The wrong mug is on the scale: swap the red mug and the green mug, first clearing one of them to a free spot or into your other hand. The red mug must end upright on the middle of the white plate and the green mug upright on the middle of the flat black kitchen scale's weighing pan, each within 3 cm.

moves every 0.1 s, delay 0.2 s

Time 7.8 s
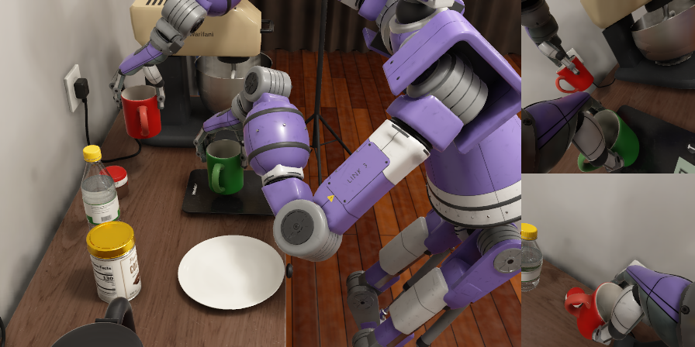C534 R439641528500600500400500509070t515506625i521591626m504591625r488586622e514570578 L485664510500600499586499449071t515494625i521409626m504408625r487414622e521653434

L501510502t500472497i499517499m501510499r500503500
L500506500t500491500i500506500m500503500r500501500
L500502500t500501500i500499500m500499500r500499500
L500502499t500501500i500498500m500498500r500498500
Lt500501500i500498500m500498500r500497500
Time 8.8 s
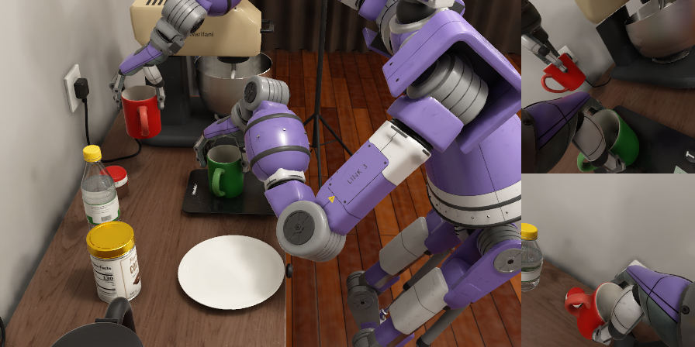C534 R439641528500600500400500509070t515506625i521591626m504591625r488586622e514571578 L485670512500600500586500449080t515500625i521405626m504404625r487409622e523655434

L501471497i500496499r500493500e487488502
L501464491t500501500e485484499
R503500494 L502468476
R508503485 L504480461
R513505475500499500500 L504491452
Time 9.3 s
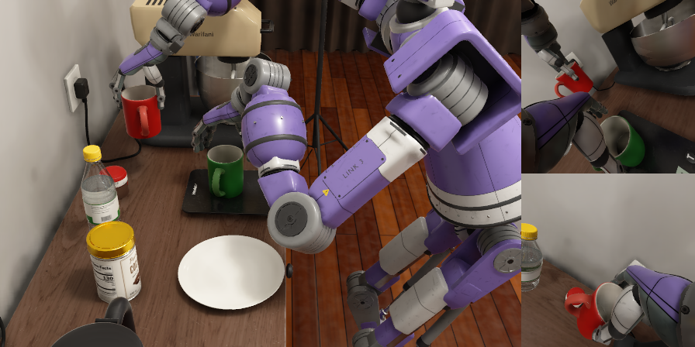C534 R439641528500600500400500509070t515506625i521591626m504591625r488586622e514570578 L485656509500600500586500449096t515513623i521395625m504394625r487393622e518649433

R516506468 L504496448
R520508463500498500500e494496479 L504498449500499500500
R522509460500496500500e493498476 L505499449500497500500
R523509459500494500500e494498476 L505499449500495500500
R525510458500493500500 L505499448500494500500
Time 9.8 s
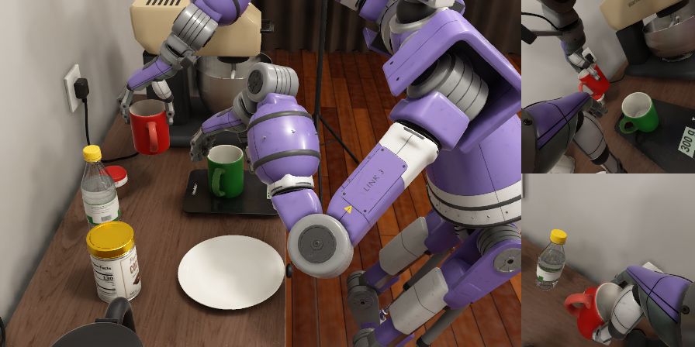C534 R447645512500600500400500506070t515506625i521591626m504591625r488586622e511569569 L487652482500600500586501450096t515512623i521395624m504394625r487393622e530646409

R525510458500493500500e492510480 L504499448500493499500
R524511460500493499500e491516482 L504499450499492499500
R524511461499493499500 L504499449499491500500
R525511461499492500500 L504500449500490500500
R528512460500492500500 L505499448500490500500
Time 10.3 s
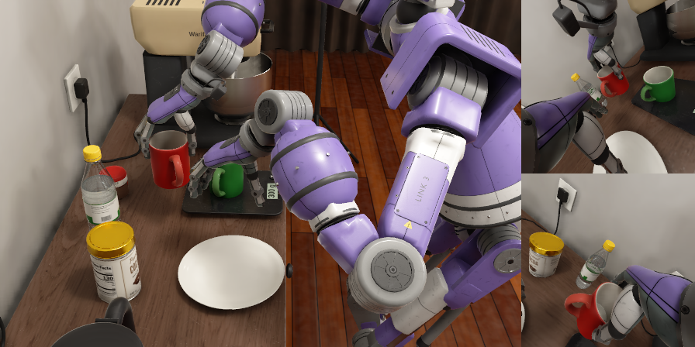C534 R460651489500600500400500493070t515506625i521591626m504591625r488586622e506574556 L489652454500600500592500461096t515512623i521395624m504394625r487393622e551636386

R528512460500492500500 L505498448500490500500e543485485
R526512461500492500500 L504499449500491500500e537505498
R527513461500493500500e496525474 L504499448499491500500e531516505
R527512463499494500500e495537479 L505499449499491499500
R526513465499495500500e497542479 L505500449499491499500
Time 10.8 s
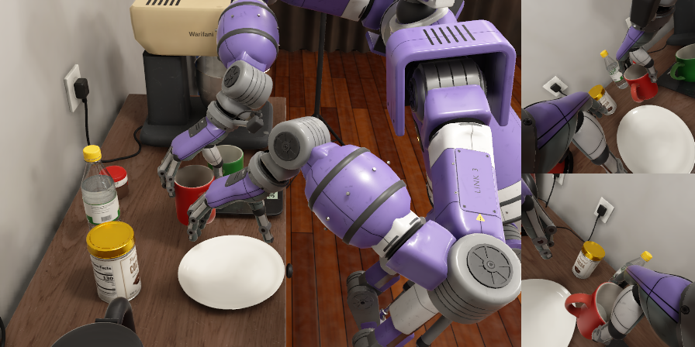C534 R473658469500600500402500480070t515506625i521591626m504591625r488586622e505578543 L490651428500600501597501477096t515512623i521395624m504394625r487393622e570630379

R523510469499496500500e500540480 L504500451499492500500
R521510474500497500500e502537482 L504500455499493500500
R516507479t501537493m502487499e504529484 L504499461499495499500
R513506484500499500500e504524487 L503500468500497499500
R507503490e503515492 L502500480500498500500
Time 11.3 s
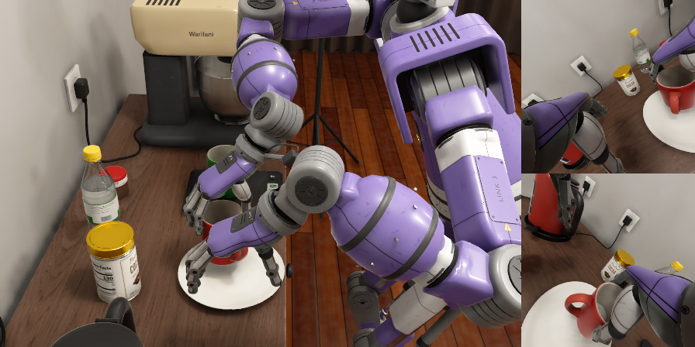C534 R487665449500600500404500471070t515506625i521591626m504591625r488586622e504602530 L492650399499600500600501492096t515512623i521395624m504394625r487393622e581637383

R503501496 L501501492
hold
hold
R500507501e501511502
R500514501e502520503
